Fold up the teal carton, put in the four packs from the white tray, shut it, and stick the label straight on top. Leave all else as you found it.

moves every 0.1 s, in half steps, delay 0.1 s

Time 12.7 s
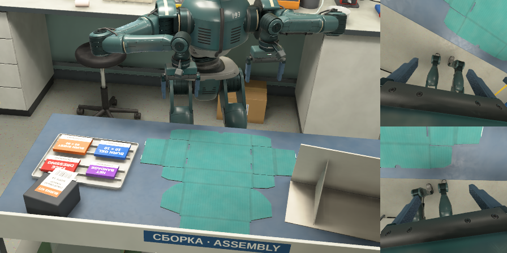C535 R501720613500600499401500485110e429677632 L577703617500600501401500484110e642659652

hold
B502502494
B509508480
B517516462
B524521448
B527524440
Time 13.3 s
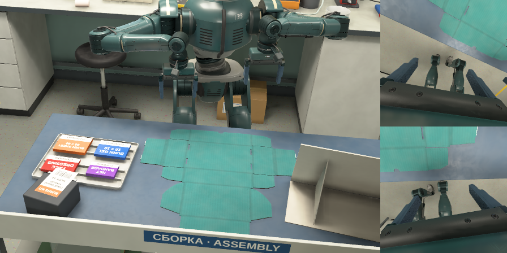C535 R498720612500600499400500492110e428677635 L575703610500600500400500491110e642659643

B527524441
B523521449
B516515463
B508507482
hold
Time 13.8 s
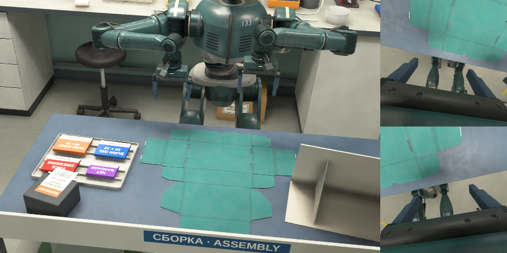C535 R493720609500600499401500510110e428677646 L568704593500600501400500510110e639659612

hold
hold
hold
hold
R500502500 L500502500
R500512500e500512500 L500512500e500512500
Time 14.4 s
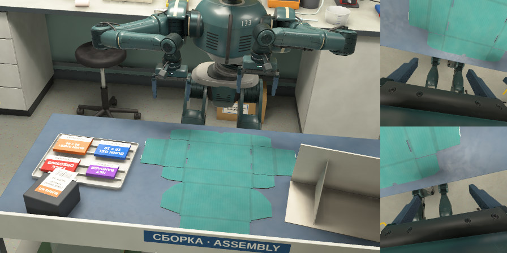C535 R492720609500600499401500510110e428677646 L567703593500600501400500509110e639659611

R500528500e500528500 L500528500e500528500
R500542500e500542500 L500542500e500542500
R500552500e499548502 L500552500e500548500
R500556500e499550502 L500556500e501550498
R500544500e500542500 L500544500e500542500
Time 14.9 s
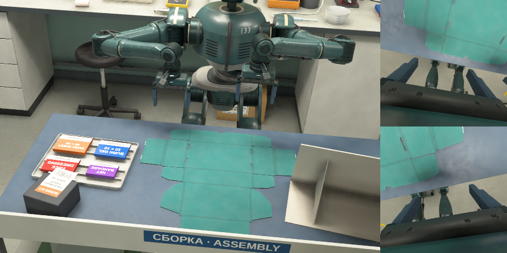C535 R493730609500600499401500510110e428685646 L567714593500600501400500509110e639668611

R500540500e500540500 L500540500e500540500
R500538500e500540500 L500536500e500540500
R500540500e500540500 L500540500e500540500
R500540500e500540500 L500540500e500540500
R500536500e500538500 L500536500e500538500
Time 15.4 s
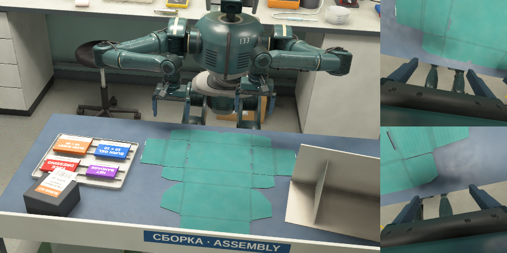C535 R493741609500600499401500510110e428696646 L567725593500600501400500509110e639679611

R500524500e501532498 L500524500e499532502
hold
hold
hold
hold
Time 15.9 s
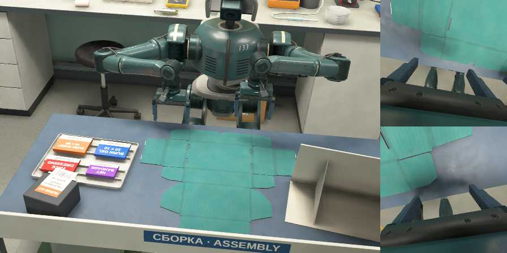C535 R493745609500600499401500510110e428702646 L567729593500600500400500509110e639685611

L500502500
R507500495500500500460 L499502495500492500490
R529498482500500500460 L498508476500470500500
R553498468500500500460 L497516457500450500500
R565498459500500500460 L497518445500442500500
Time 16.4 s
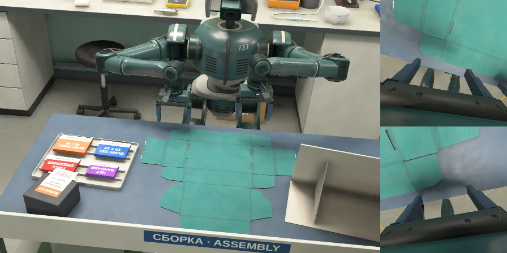C535 R497745607500600499401500510096e430702643 L567730590500600500400500495100e638685610

R568496458500500500460 L495518441499440502500
R569496457500500500460 L493518440499440502500
R571496458500500500467 L495518441499440502500
R569496457 L496518442498440499500
R565496459 L495518444498440499500
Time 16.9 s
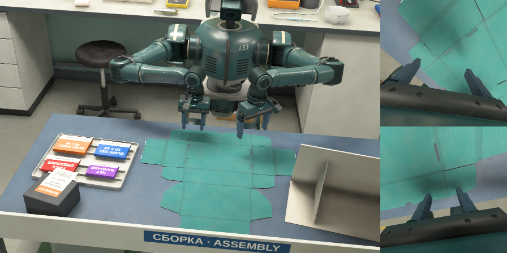C535 R515743595500600500401500510051e446701627 L566735574499600500418500443100e633687608

R561498462 L495518449497440501500e475500490
R554498467 L496514454499440502500e477500491
R547496471 L497510461499440502500e478496494
R539498476 L497510468500440500500e480498495
R528498484 L497506477498442499500e486500496
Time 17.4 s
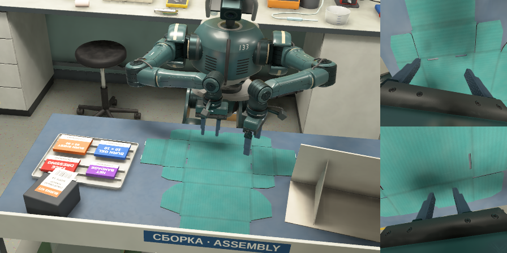C535 R530743586500600500401500510040e462700618 L565739562500600500461500408100e626687605

R517498491 L498504487498448499500
L499502495497470501500
R501500498
L501500498500500500500
hold
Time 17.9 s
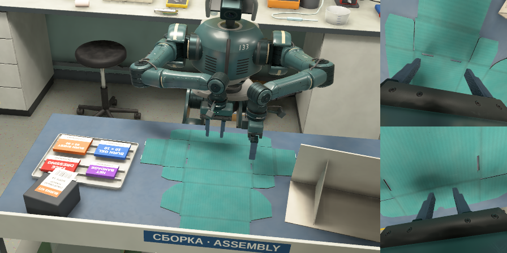C535 R533742584500600500401500510040e466700616 L564740560500600499490499400100e624687605

hold
R501516503
R502534504
R502542504
R502540504
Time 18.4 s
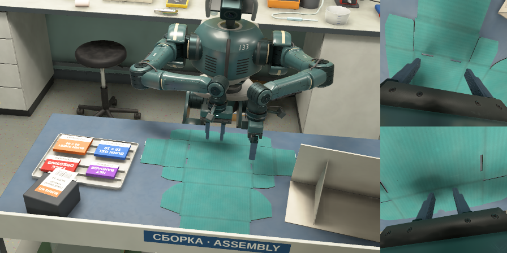C535 R533747585500600500401500510040e466701616 L564740559500600499490499401100e624687605

R502530504
R501526503
hold
hold
R502524508
R503520515
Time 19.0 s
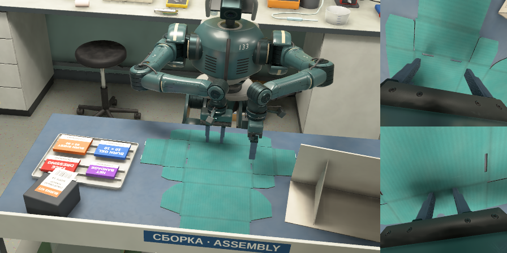C535 R533750585500600499401500510040e465703617 L564740560500600499490499401100e624687605

R503520532
R505520547
R506520554
R505520556 L493500500
R505520556 L459502504
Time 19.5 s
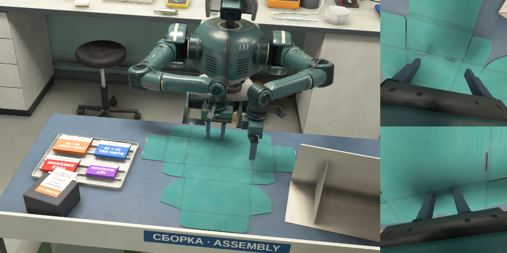C535 R534749591500600498401500510040e464703617 L564740560500600499490499401100e624687605

R504520553 L422504508
R503520543 L403506508
R502516536 L403508508
R503498527 L403508508
R501480526502500501460 L408508507
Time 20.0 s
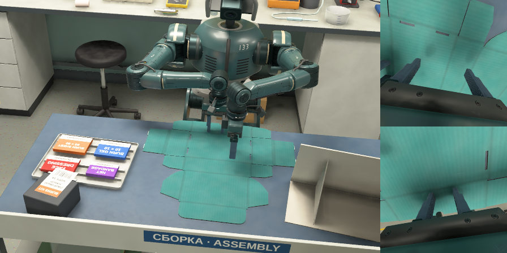C535 R535750601500600498401500510040e462704618 L545741561500600499490499401100e608688602

R497472561483500502500e493470505 L441518505
R493482604466500503500e490464506 L480530502
R495504601458500506500e511470497 L500536500
R499524569458500506500 L500538500
R502538536471500502500 L501532498
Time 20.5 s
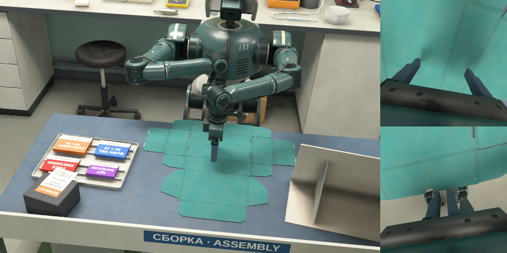C535 R534747620497598478401499510010e462698618 L533747563500600499490499401100e596691602

R502546513 L501522498
R500534500 L500510500
L500504500
R500502500
hold
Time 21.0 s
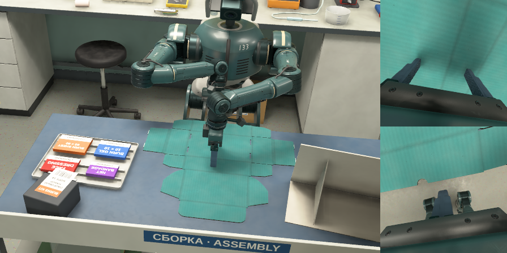C535 R535755624496594466401500510000e466700616 L533751562500600499490499401100e597694602

R501502498 L500504500
R510502494500504500500 L500512500
R520500486500508500500 L500520500
R514498469500508500500
R500496456 L500520500
R494484462
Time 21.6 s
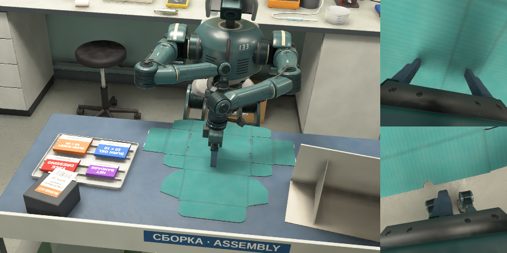C535 R538755621495594466401500515000e469700615 L533751563500600500490500401100e596694602

R499468478
R499460481 L500520500
R497462477
R496460470
R496458467
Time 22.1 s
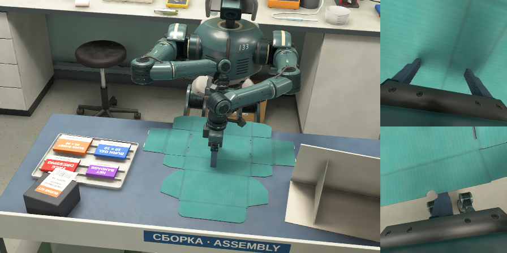C535 R537748616495594467401500515000e466696617 L533751562500600500490500401099e596694602

R494460458
R495468453
R493476448
R491486444
R491496444
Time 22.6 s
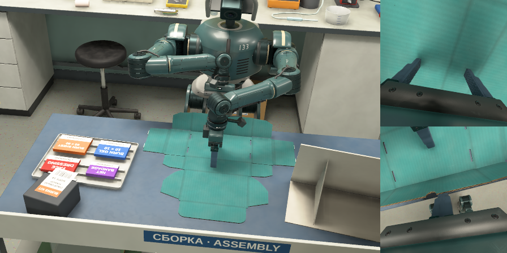C535 R536738606495594467401500515000e464692618 L533752562500600500490500400099e596694602

R491506444
R492514449496500500500
R493522457492500502500
R495522469489500503500
R498518480487500502500
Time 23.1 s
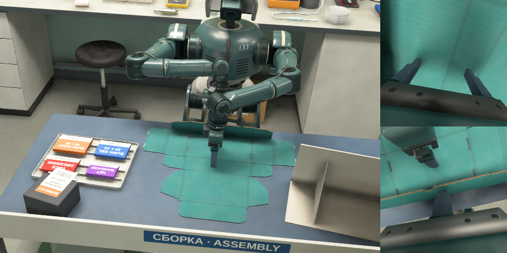C535 R534740594495593465401500515000e462694619 L533752562500600500490500400099e596694602

R499512490490500501500
hold
hold
R502488517510500499500
R504472537518500497500
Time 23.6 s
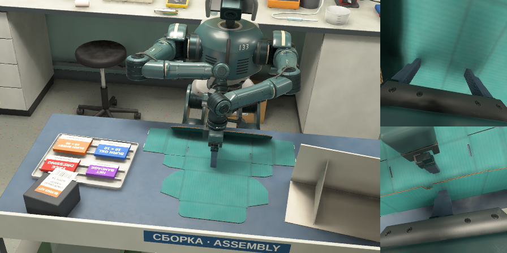C535 R533741592494591458401500515000e462694619 L533752562500600500490500400099e596694602

R508474553
R510482563504500500500 L500514500
R511488569502500501500 L500490500
R507486564501504498540e511470502 L503460499496500500460
R490476541500522488540e486468513 L513438510494502503460
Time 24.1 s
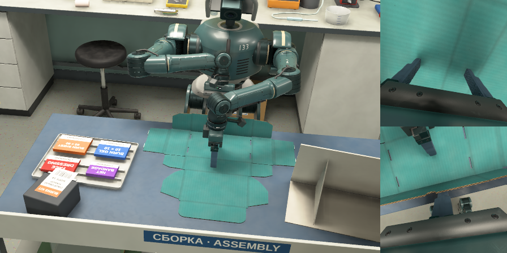C535 R535736606495594466401500515000e464691618 L533751562500600500490501401100e596694602

R476464514500542479540 L526436527490502506460
R463462500502552473536 L535442536490502506460
R454466499500554472500 L539442541490502506468
R446476501500554472500 L542442543490502506500
R441490503499554474500 L547446546490502506500e575460522
